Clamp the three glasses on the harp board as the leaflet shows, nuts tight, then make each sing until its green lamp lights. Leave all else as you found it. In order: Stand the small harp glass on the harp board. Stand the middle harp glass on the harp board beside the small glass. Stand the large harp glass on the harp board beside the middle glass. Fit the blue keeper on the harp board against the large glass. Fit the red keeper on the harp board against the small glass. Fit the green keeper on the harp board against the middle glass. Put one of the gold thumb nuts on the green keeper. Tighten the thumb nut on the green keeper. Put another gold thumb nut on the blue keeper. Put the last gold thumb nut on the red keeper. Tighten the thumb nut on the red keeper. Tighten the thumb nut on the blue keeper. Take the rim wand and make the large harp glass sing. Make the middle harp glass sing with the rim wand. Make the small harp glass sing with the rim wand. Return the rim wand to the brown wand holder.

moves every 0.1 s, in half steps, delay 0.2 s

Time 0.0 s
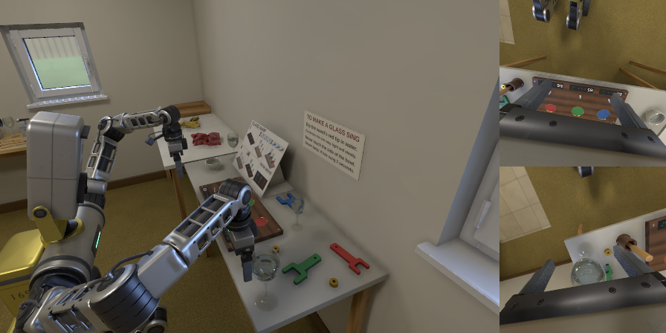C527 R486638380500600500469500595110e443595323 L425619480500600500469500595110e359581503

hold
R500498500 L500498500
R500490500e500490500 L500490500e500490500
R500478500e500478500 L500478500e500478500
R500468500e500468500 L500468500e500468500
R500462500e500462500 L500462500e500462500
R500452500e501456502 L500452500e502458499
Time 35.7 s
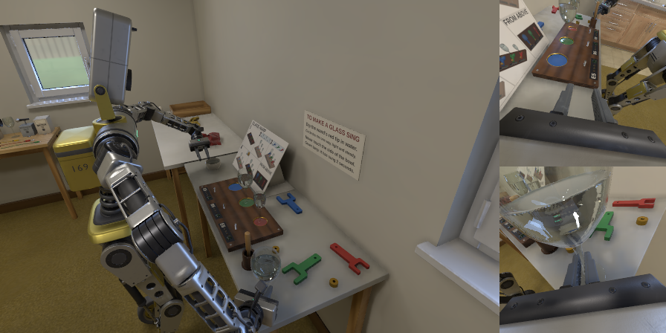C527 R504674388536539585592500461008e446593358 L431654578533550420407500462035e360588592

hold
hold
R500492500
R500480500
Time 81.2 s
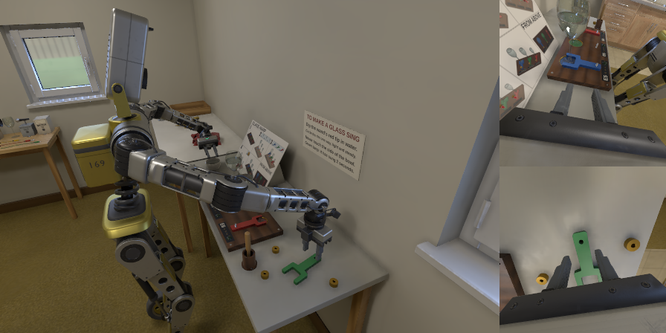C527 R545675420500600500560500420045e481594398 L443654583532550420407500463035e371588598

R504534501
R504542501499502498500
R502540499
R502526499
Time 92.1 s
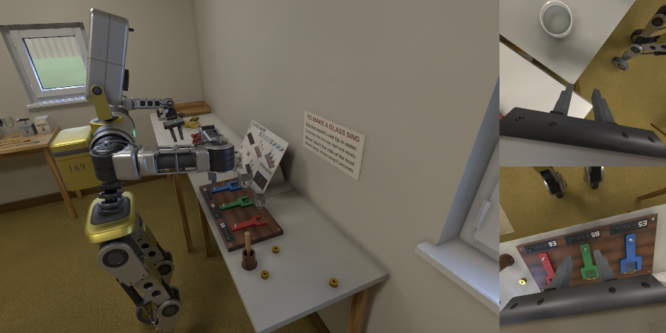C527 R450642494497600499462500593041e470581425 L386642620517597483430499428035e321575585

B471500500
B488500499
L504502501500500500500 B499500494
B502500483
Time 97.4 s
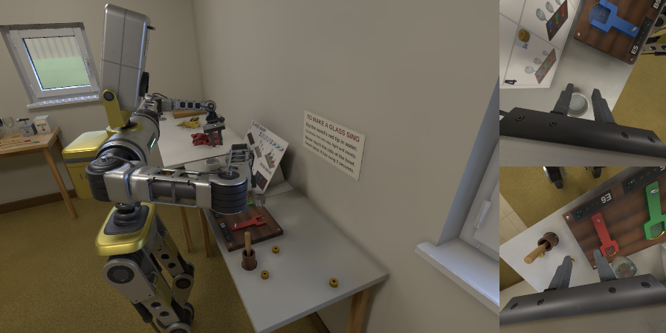C527 R490645449503600500487500599041e482581377 L449642593513597479415500447035e378575575

R614530414501504474500e481500447
R614530414501504474500
R614530414502504476500
R612530415504504475500
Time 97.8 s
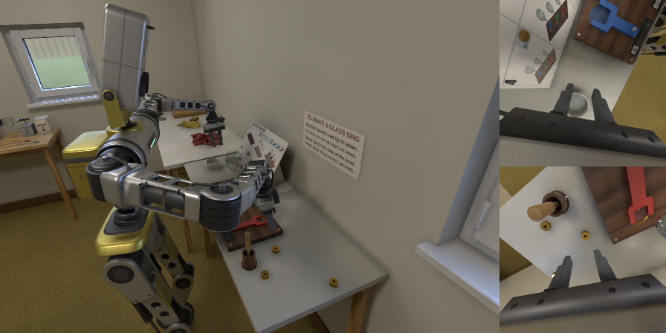C527 R514652431520598501491501600041e478582365 L449642593513597479415500447035e378576575

R612530415504504475500
R612530415502506476500e493520492
R607532419503506478500e499518503
R584548438503502484500
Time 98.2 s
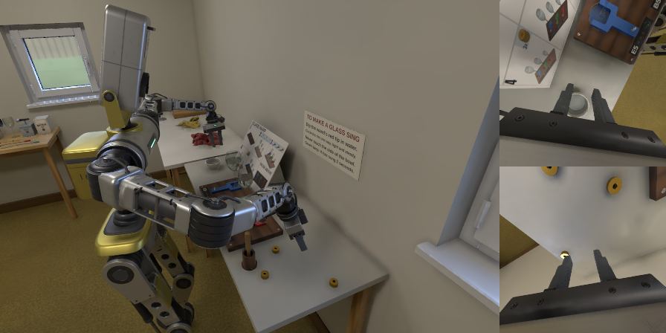C527 R538658413537593502494500600041e475586357 L449642593513597479415500447035e378576575

R557560458501500491500
R527552482
R508534499
R500518506
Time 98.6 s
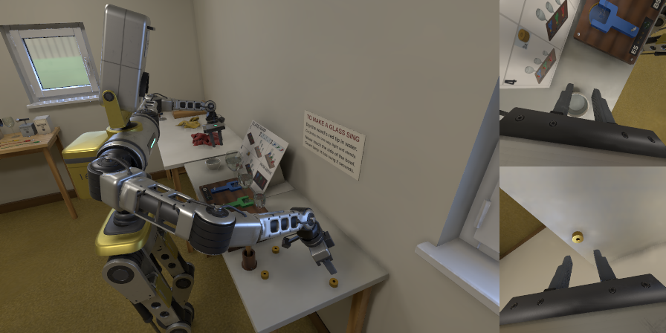C527 R556668398547588502496500600041e475592360 L449642593513597479415500447035e378576575

R499510504
hold
R500504500
hold
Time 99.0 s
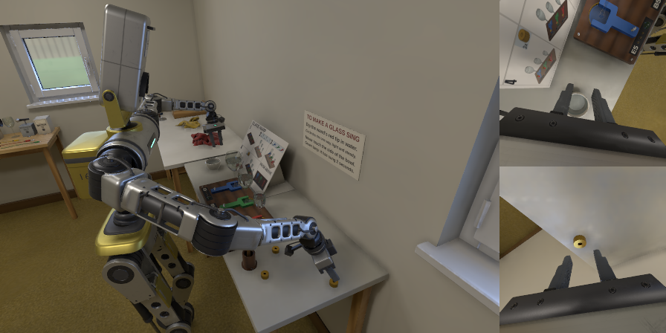C527 R557673398548588502496500600041e475595362 L449642593513597479415500447035e378576575

hold
hold
R500508500
R499520498
R501534497
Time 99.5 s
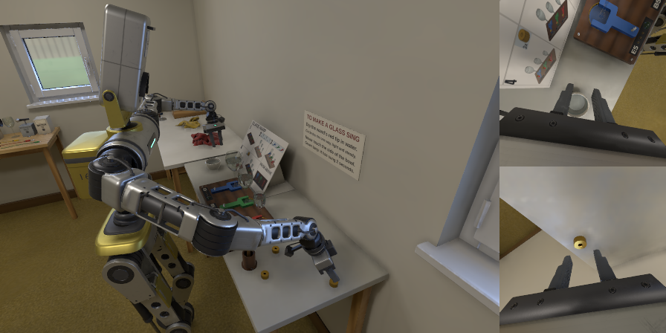C527 R557673398548588502496500600041e475595362 L449642593513597479415500447035e378576575

R501542497499500498500
R500538500
R500526500
hold
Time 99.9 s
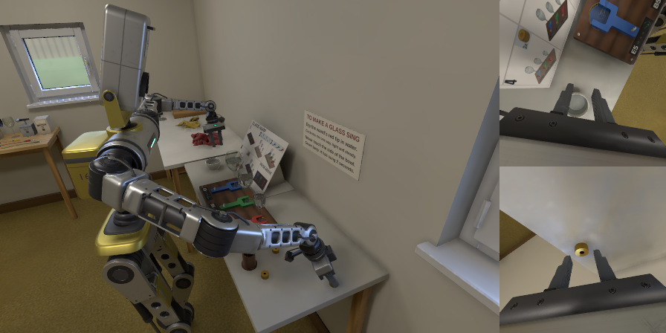C527 R557680398548588502496500600041e475599365 L449642593513597479415500447035e378576575

hold
R501500497
R501500497500500500475
hold
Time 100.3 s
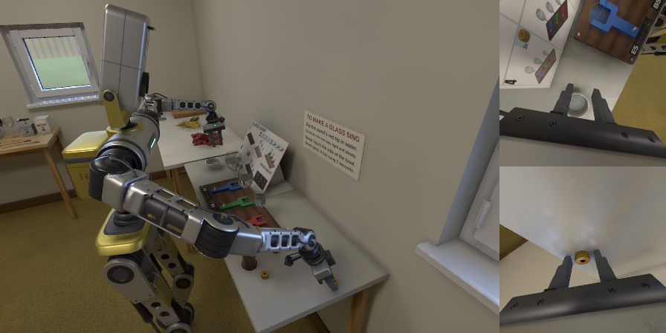C527 R557683398548588502496500600041e475601366 L449642593513597479415500447035e378576575

hold
hold
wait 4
R498488501
R496470501
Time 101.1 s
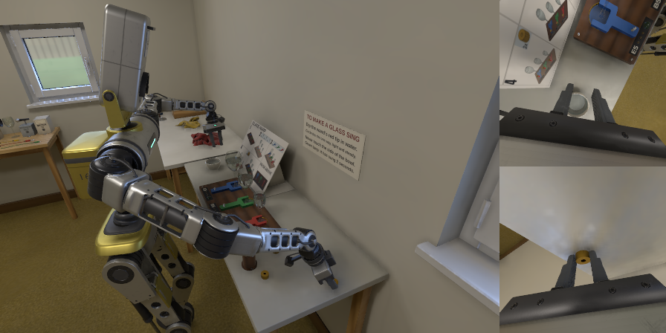C527 R557683397548588502496500600026e475601366 L449642593513597479415500447035e378576575

R483446506500498500500e499462468
R461432516499492503500
R426434531496480508500
R396444542493466511500
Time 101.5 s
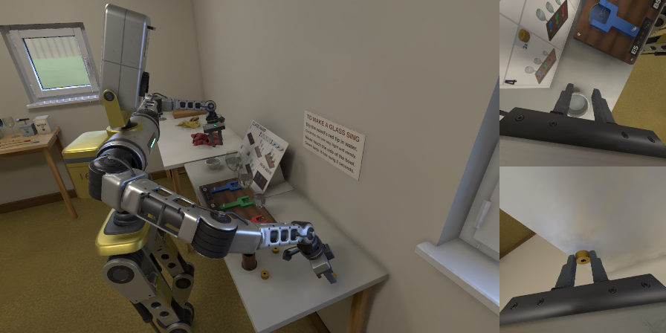C527 R555675398548588502495500600026e475597362 L449642593513597479415500447035e378575575

R379448548490452514500
R376450551491444516500e478456457
R377454561493438515500
R381458572495436515500
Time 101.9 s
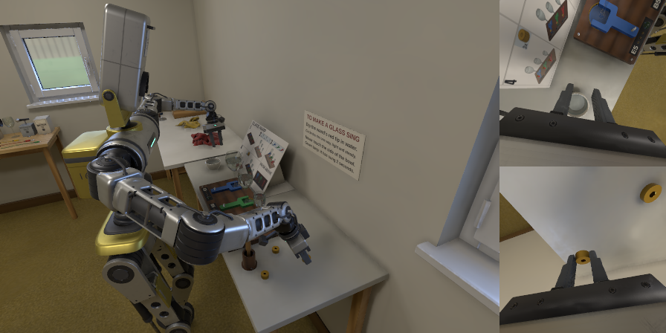C527 R533663407540591509468504595026e470588350 L449642593513597479415500447035e378575575

R391468588497436514500
R403476603500436511500
R412486617501436508500e537496555
R421490622505436507500e543498572
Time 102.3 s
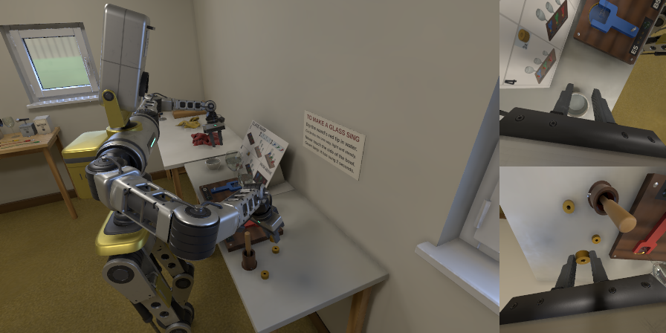C527 R509655423524595521429502571026e469582347 L449642593513597479415500447035e378575575

R426494624506438506500e542506581
R426494624508440504500e537512585
R426490624511440502500e532512588
R428492624515440501500e525512589
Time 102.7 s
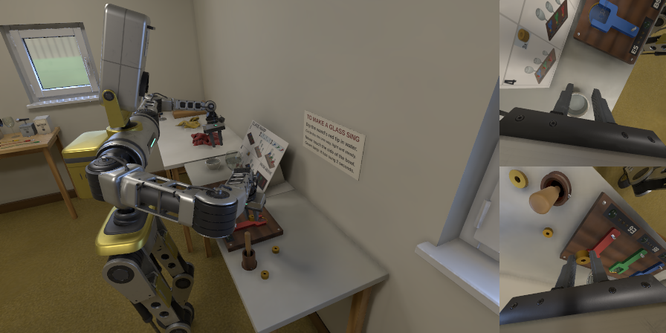C527 R492653449507595530405497531026e477582361 L449642593513597479415500447035e378575575

R427492622516442498500
R427490622516444498500
R428492619516452498500
R434498613516462498500
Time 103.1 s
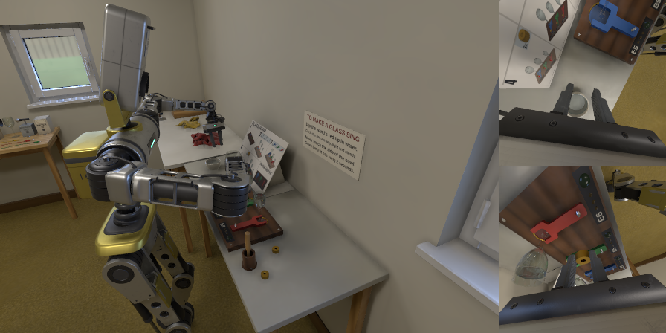C527 R476651476492591540401497487026e483585381 L449642593513597479415500447035e378575575

R448522587510476499500
R467544556504490499500e487528560
R486544526502498499500e491522533
R496530508e495514510
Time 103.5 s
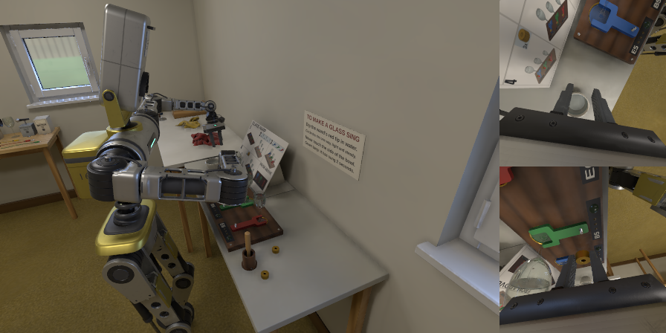C527 R464654497482588544407499463026e482591400 L449642593513597479415500447035e378575575

R500518500
R502510499
hold
R500502500
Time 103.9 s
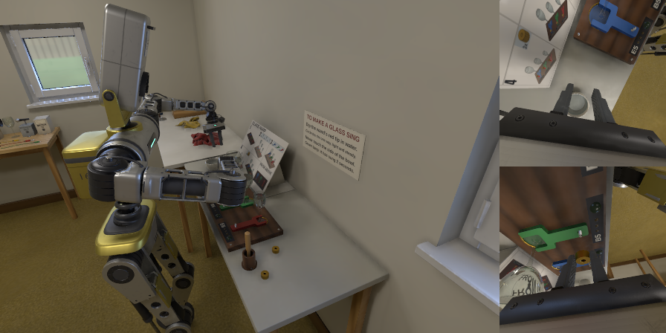C527 R463659499482588545407500463026e481595405 L449642593513597479415500447035e378575575

hold
hold
R499506498
R499512498
R501524496
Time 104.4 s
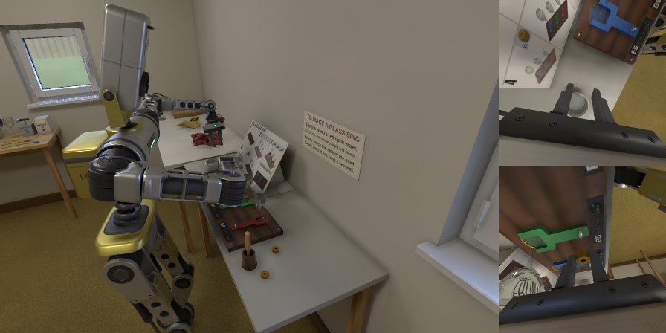C527 R463660499482588545407500463026e481595405 L449642593513597479415500447035e378575575

R499532496
R499536498
R500534500500498500500
R500528500
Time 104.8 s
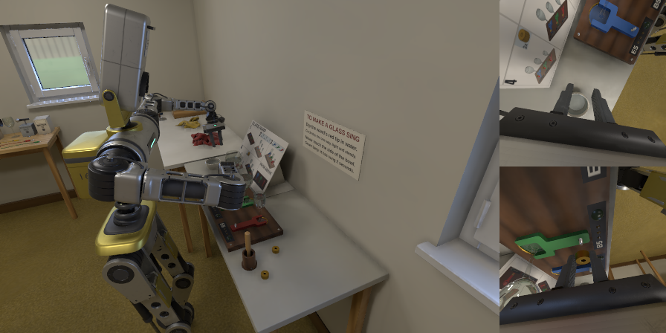C527 R462666498482588545407500463026e480598405 L449642593513597479415500447035e378575575

R500522500
R500516500
R500510500
R500504500
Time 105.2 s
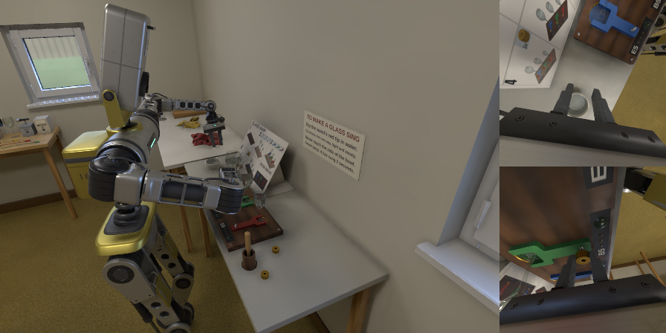C527 R462671499482588544407500462026e478601405 L449642593513597479415500447035e378575575

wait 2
R500502500
R500506500
R500508500
R500506500500500500511
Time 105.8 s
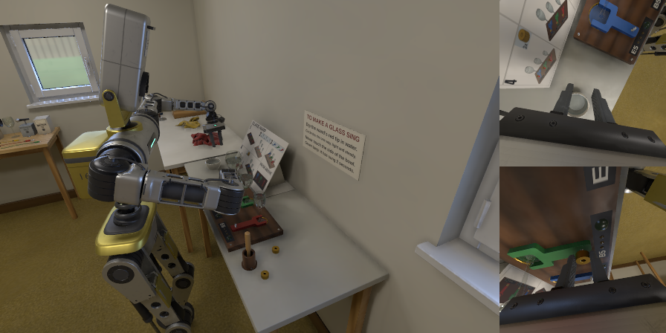C527 R462673499482588545407500462026e478602405 L449642593513597479415500447035e378575575

hold
hold
hold
R500500500499500498500
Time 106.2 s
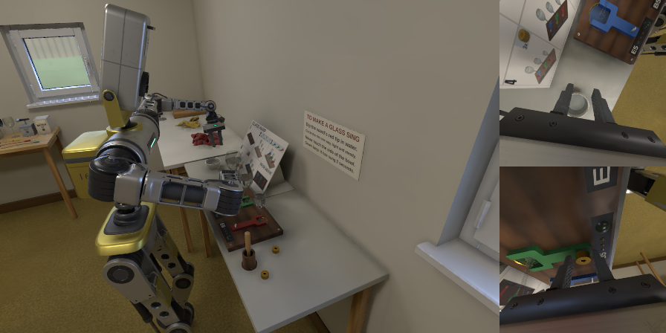C527 R462674499482588545407500462037e478603406 L449642593513597479415500447035e378575575

R500502500494500496500
R500502500487500494500
R500504500478500491500
R500504500471500489500
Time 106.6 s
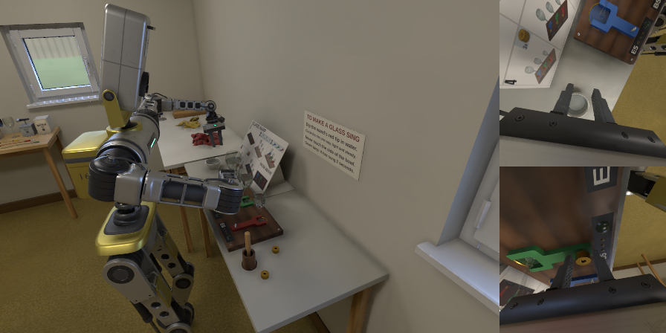C527 R462674499484589542407501462037e478603407 L449642593513597479415500447035e378575575

R500504500468500488500e489472564
R500506500468500488500
R500504500467500486500
R498502501470500487500
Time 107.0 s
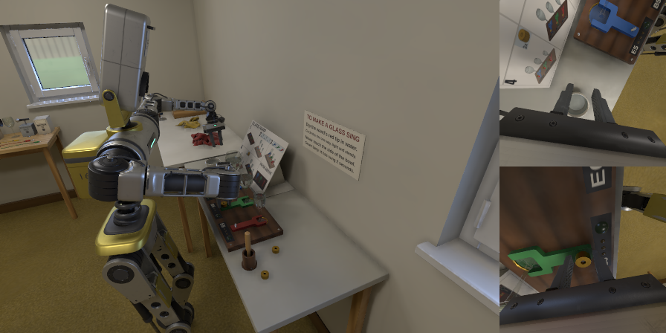C527 R462675499491597522407500462037e476598417 L449642593513597479415500447035e378575575

R500502500475500490500
R500502500482500492500
R499500498492496495500
R499500498497484499500
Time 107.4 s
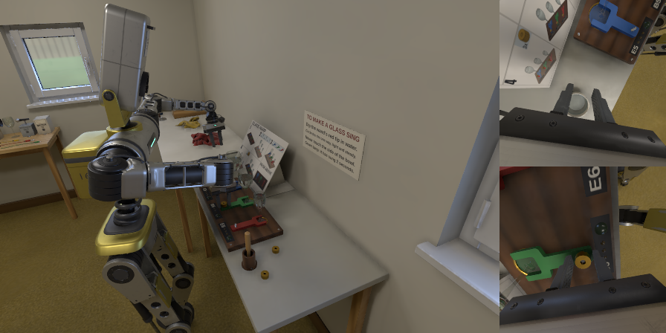C527 R462676499499600502407500462037e471595429 L449642593513597479415500447035e378575575

R502500499500452500500
R500500500500420500500
R498500501500406500500
R500500500500402500500e499516496
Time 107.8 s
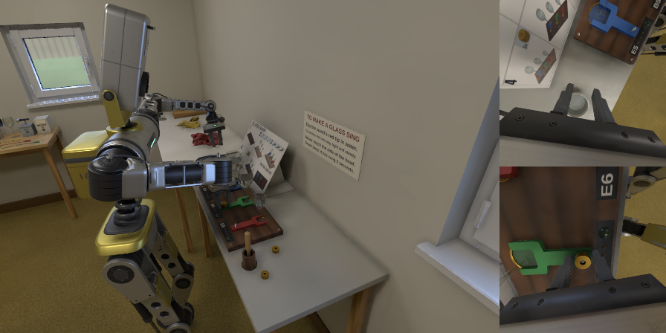C527 R462676498500600500419500441037e470595431 L449642593513597479415500447035e378575575

R500500500500402500500
R500500500500410500478
R500500500500448500500
R499500496498496501500
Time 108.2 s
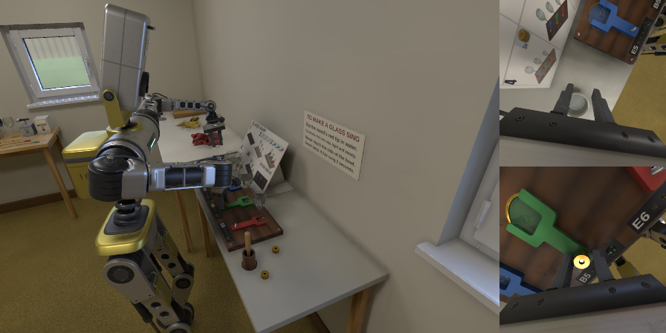C527 R462675498500600500477500403037e470597431 L449642593513597479415500447035e378575575

R499500496500550500500
R499500496500592500500
R499500498500610500500e499506498
R499500498500614500500
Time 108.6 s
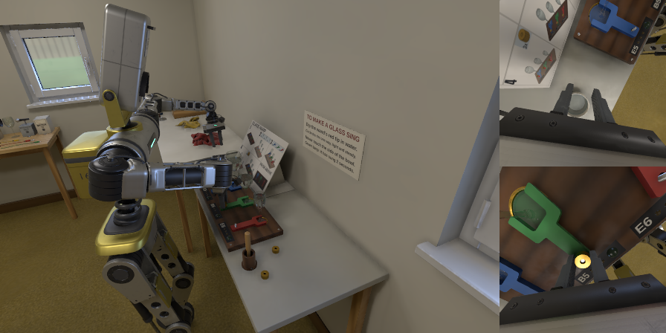C527 R462675499500600500468500405027e470597431 L449642593513597479415500447035e378575575

R499500498500616500500
R499500498500618500500e499508496
R499500498500616500500
R499500498500616500500
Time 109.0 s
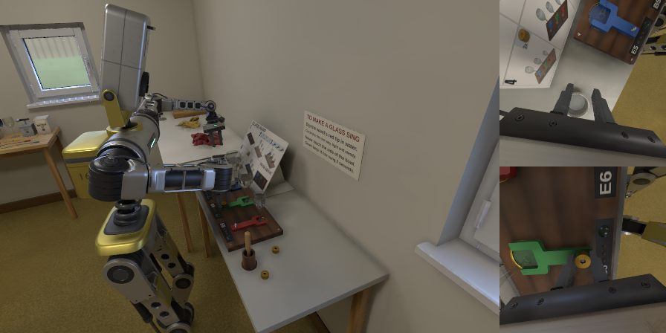C527 R462676499501600500409501459027e470599430 L449642593513597479415500447035e378575575

R499500498501616502500e500510494
R501500497500616500500
R501500497500616500500
R501500497500616500500
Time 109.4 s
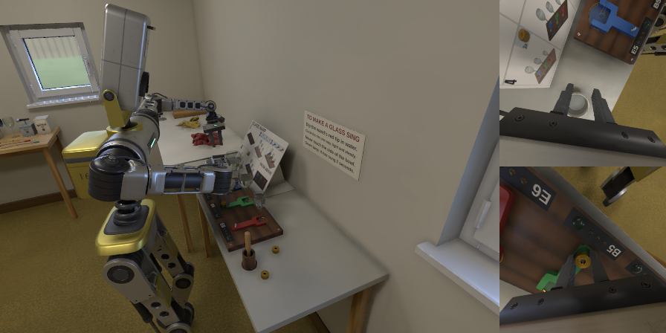C527 R462676499500600500409500540027e469601429 L449642593513597479415500447035e378575575

R501500497500614500500e498510494
R501500497500614500500
R501500497500616500500
R501500497500616500500
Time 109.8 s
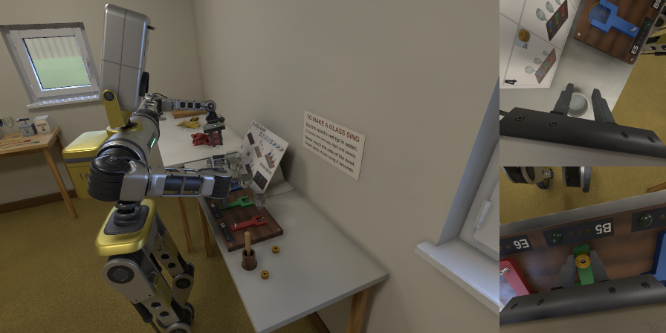C527 R462676499500600500468500595027e468604429 L449642593513597479415500447035e378575575

R501500497500616500500e496514495
R501500497500614500500
R501500497500614500500
R501500496500606500510e494516494
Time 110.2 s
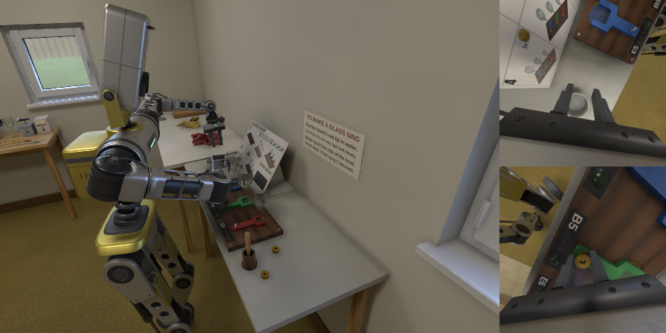C527 R462676499500600500549500587027e467608428 L449642593513597479415500447035e378575575

R501500496500564500509
R500498500500510500500
R501500502500452500500
R500500500500408500500
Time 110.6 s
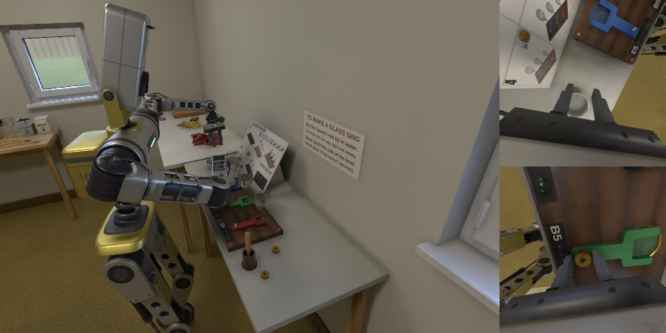C527 R462676498500600500589500545036e466611427 L449642593513597479415500447035e378575575

R500500500500390500500e511480500
R500500500500386500500
R500498500500386500500
R498498501500386500500e508480504
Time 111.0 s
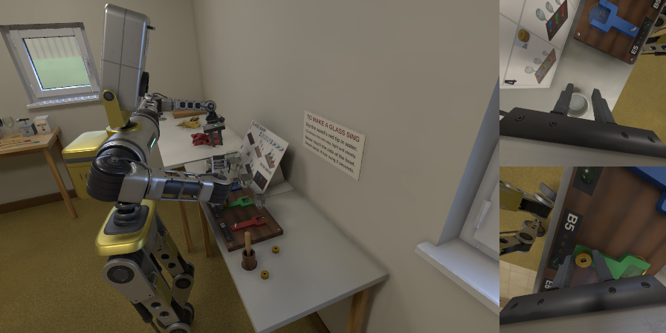C527 R462676498500600500544500590036e467608428 L449642593513597479415500447035e378575575

R500500500500386500500
R501500502500386500500
R500500500500388500500
R500500500500388500500e504482505
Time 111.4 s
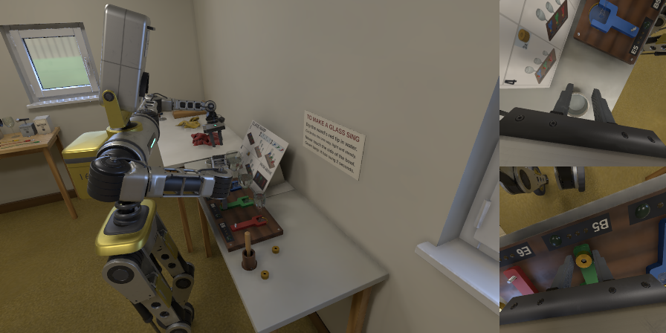C527 R462676498500600500462500593036e469604428 L449642593513597479415500447035e378576575

R500500500500386500500
R500500500500386500500
R500500500500386500500
R502500499500386500500e504486505
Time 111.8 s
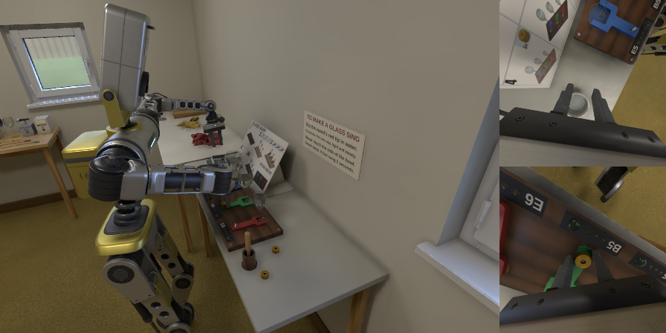C527 R462676499500600500406500534036e469601429 L449642593513597479415500447035e378575575

R500500500500386500500
R500500500499386498500
R500500500499386498500
R500500500500388500500e501488508
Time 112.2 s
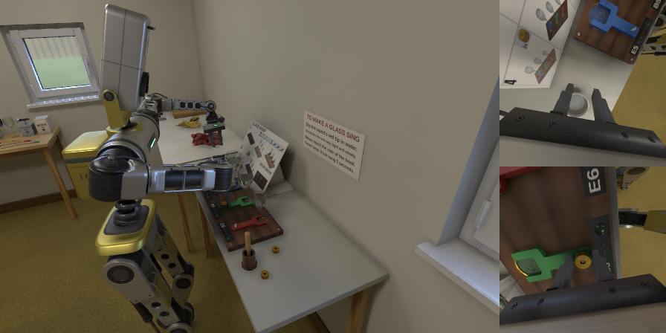C527 R462676499500600500411500453036e470599430 L449642593513597479415500447035e378576575

R500500500498388501500
R500500500500394500500
R500500500500432500500
R500500500500474500500
